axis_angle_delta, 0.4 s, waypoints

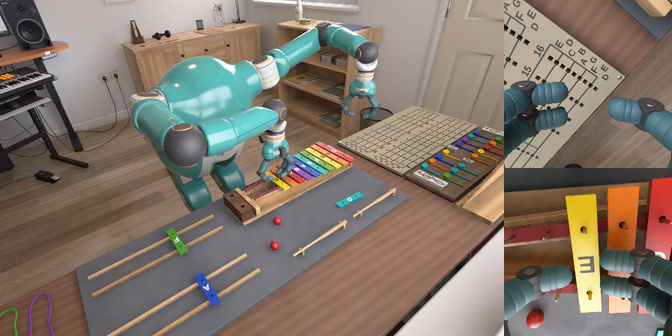R 380 18 76, 0 0 -100, 11 99 0, 21, tips 0 -21 130, 12 17 131, -12 17 131. L 396 431 151, 0 0 -100, -88 -47 0, 31, tips 0 24 129, 12 -23 130, -12 -24 130. Base. Camera 956 -511 662, -66 49 -57, 64 77 -7

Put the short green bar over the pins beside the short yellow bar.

right position: 1.0 -5.1 2.3; rotation: 0.00 -0.01 -1.00 19.8; gripper: 3.3; thumb: 0.0 -0.5 0.0; index: 0.0 0.7 0.0; middle: 0.0 0.7 0.0
left position: 8.4 -6.2 -3.4; rotation: -0.02 -0.03 -1.00 12.0; gripper: 3.1; thumb: 0.0 0.0 0.0; index: 0.0 0.0 0.0; middle: 0.0 0.0 0.0
base: 0.0 0.0 0.0
